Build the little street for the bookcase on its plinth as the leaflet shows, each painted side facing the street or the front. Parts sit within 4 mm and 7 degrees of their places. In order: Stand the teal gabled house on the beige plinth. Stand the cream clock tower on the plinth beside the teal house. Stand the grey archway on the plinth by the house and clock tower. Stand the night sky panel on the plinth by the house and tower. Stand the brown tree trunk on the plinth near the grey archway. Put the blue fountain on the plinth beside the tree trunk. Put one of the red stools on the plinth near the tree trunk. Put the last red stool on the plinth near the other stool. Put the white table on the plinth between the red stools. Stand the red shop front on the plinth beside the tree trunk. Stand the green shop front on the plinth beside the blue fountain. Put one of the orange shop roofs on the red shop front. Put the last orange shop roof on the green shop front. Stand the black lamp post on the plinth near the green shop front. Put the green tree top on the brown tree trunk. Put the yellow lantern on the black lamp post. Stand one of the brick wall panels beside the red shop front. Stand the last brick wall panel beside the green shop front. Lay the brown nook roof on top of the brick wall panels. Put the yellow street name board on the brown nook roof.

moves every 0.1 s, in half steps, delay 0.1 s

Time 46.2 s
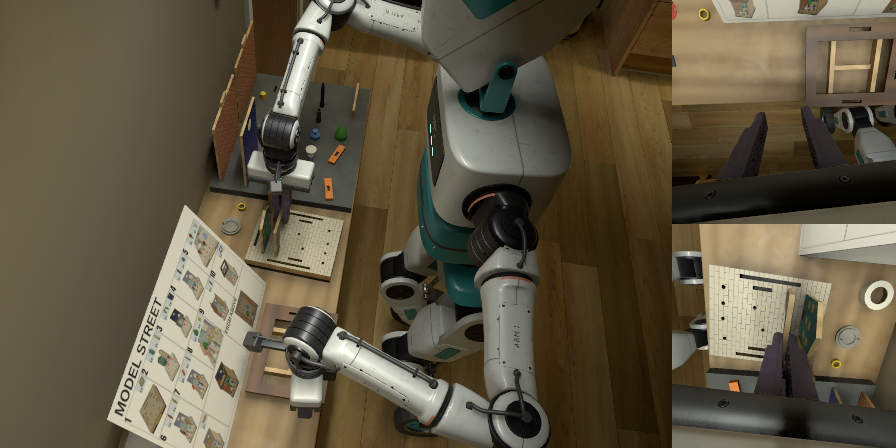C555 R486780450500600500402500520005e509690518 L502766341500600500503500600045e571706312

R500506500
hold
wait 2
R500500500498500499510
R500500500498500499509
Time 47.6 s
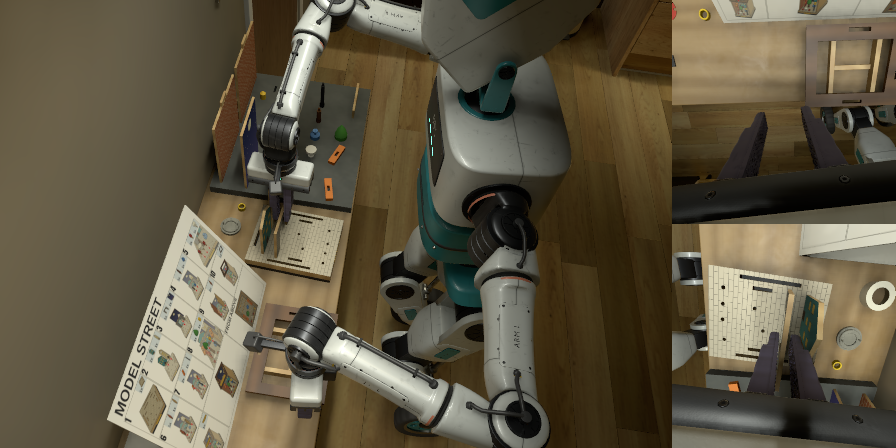C555 R486780450500600500402500520014e509690519 L502766341500600500503500600045e571706312

hold
R500482500
R500458500e508474503
R500432500e512460504
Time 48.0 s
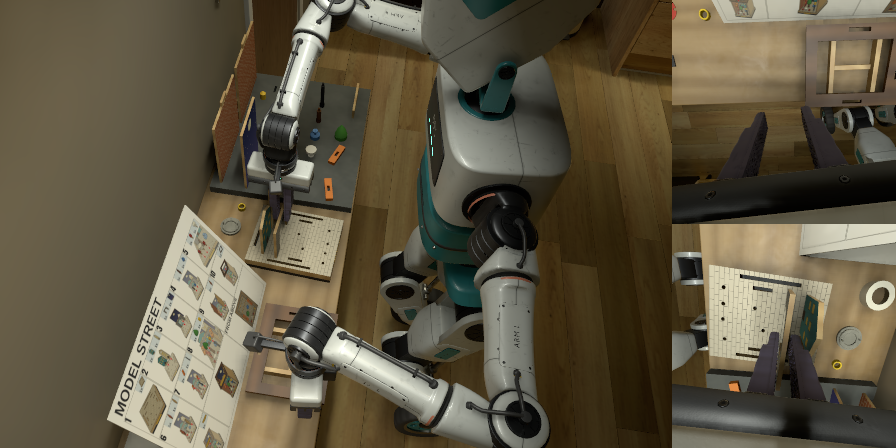C555 R486779450500600500402500520014e509690519 L502766341500600500503500600045e571706312

R499414502e514456508
R493406513
R488410531500500500504
R477428555
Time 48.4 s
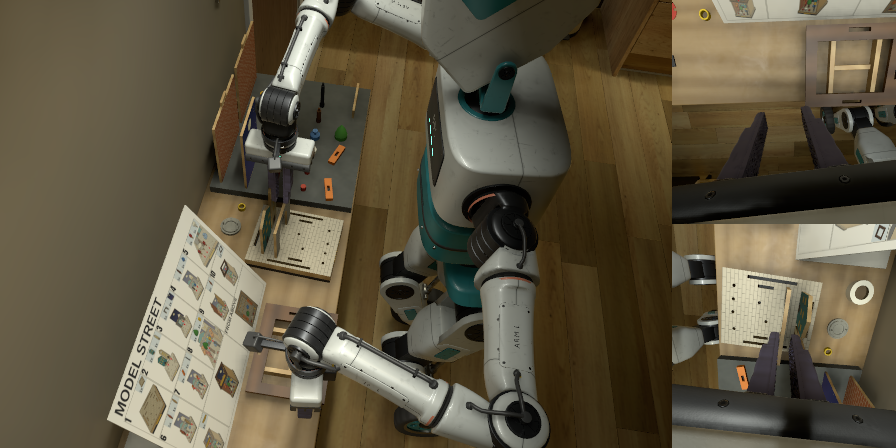C555 R486761451500600499402500520014e512681521 L502766341500600500503500600045e571706312

R467446577500498500506e520480551
R461460588501496498500
R460466590503496500508
R459478591
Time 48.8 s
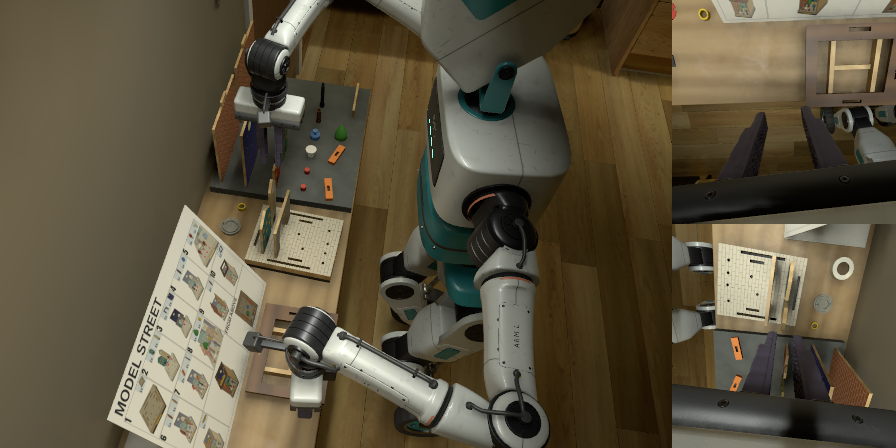C555 R479748466500600499402500519020e517677532 L502766341500600500503500600045e571706312

R459490594502498501500
R459504594500496500500e518510547
R461514592
R463518582503498500500
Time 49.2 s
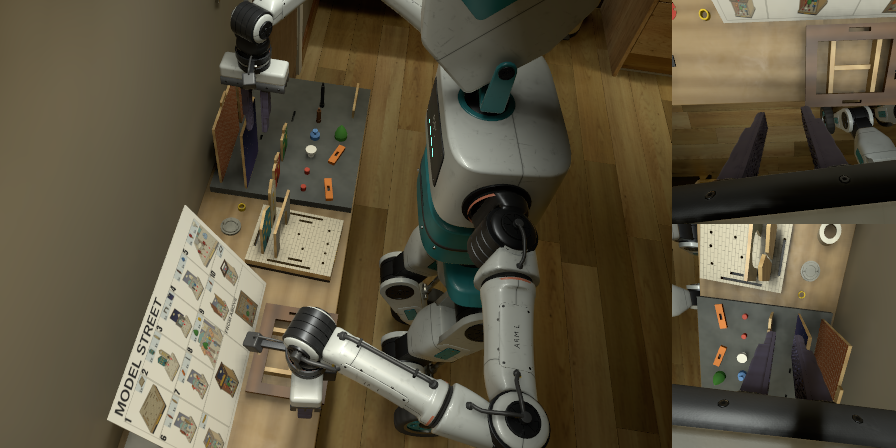C555 R471746487500600499401500516022e521679544 L502766341500600500503500600045e571706312

R470520569503498500500
R481522543
R492524521
R498516506
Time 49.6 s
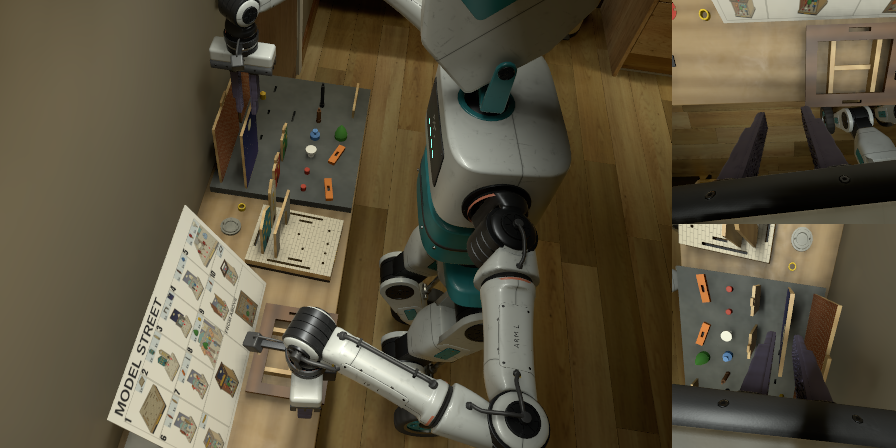C555 R465750502501600500401501515022e522683550 L502766341500600500503500600045e571706312

hold
hold
R498500499
hold
R500502500
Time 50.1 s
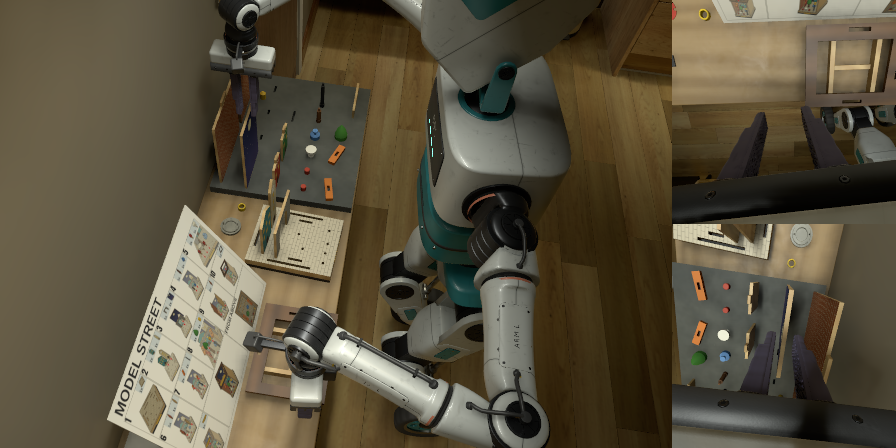C555 R464752502500600500401500515022e522684550 L502766341500600500503500600045e571706312

R500510500
R498522499
R498530499500498500500e499506502
R500532500
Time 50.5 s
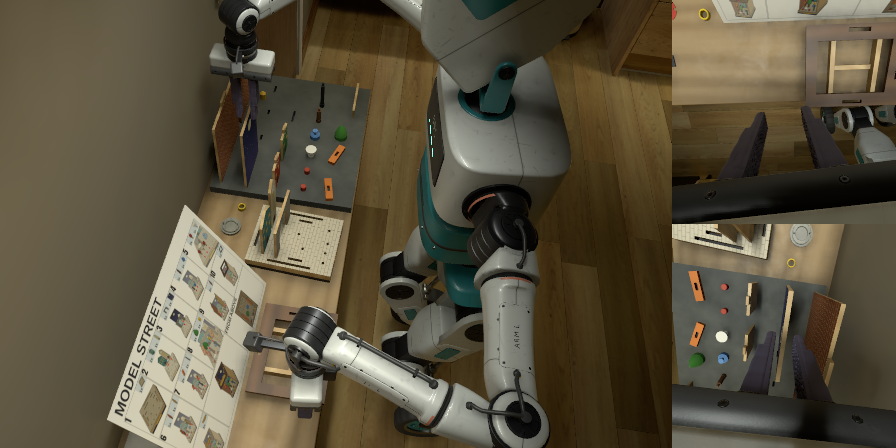C555 R464755502500600500401500515022e522685550 L502766341500600500503500600045e571706312

R500528500
R500522500
R500512500
R500504500
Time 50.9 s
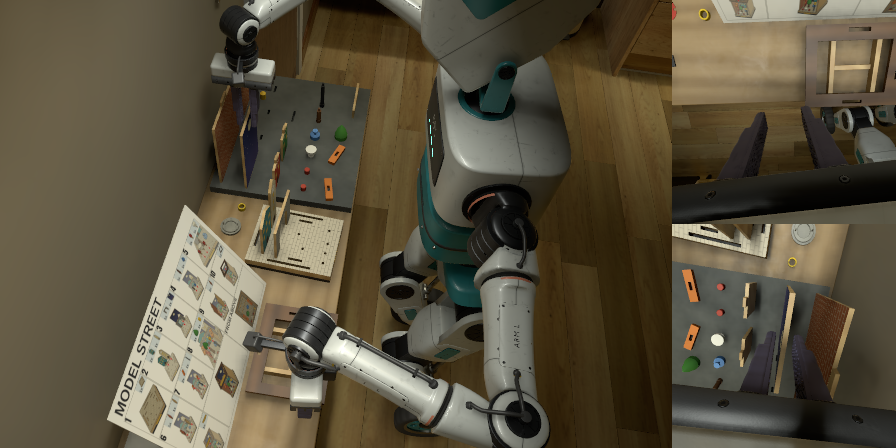C555 R464761502500600500401500514022e521687550 L502766341500600500503500600045e571706312

hold
R500500500500500500478
hold
hold
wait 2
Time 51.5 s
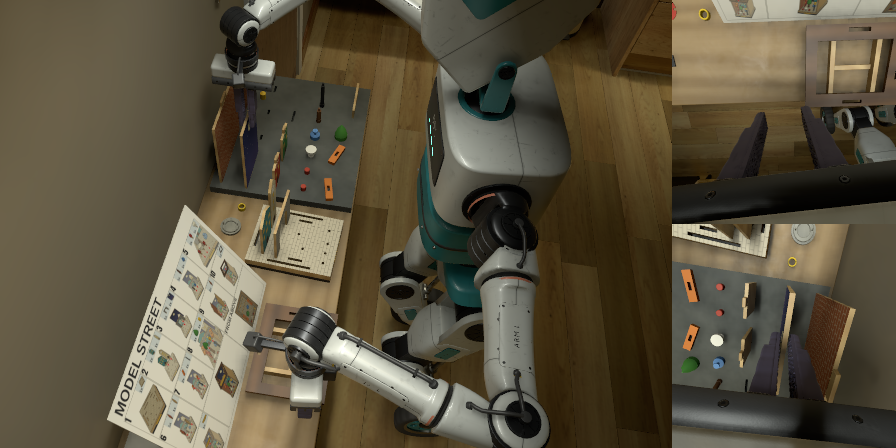C555 R464761502500600500401500514005e521687551 L502766341500600500503500600045e571706312

hold
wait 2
R500486500
R500474500
R498462499
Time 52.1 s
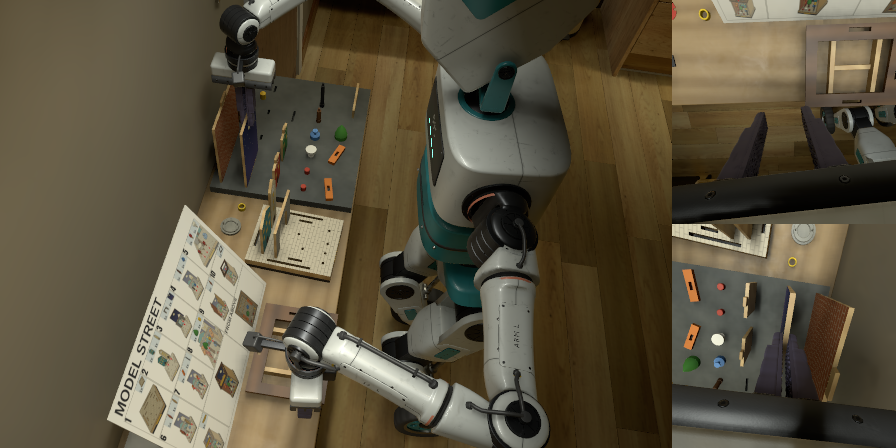C555 R464759502500600500401500514005e521687550 L502766341500600500503500600045e571706312

R499458494
R505456472500502500500
R512460442e492474467
R515478417500502500500e485474452
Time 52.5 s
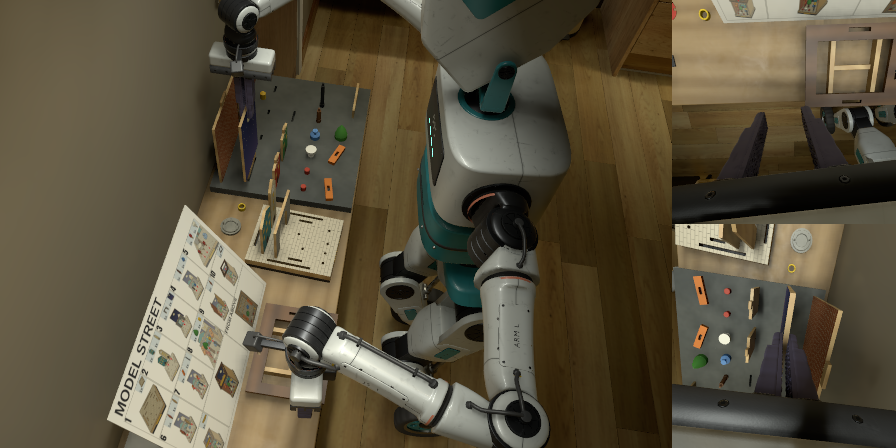C555 R465750498500600500401500515005e521684549 L502766341500600500503500600045e571706312

R516496406500504500500
R519504402
R520504401498502499500
R518502400498504499500e480494432
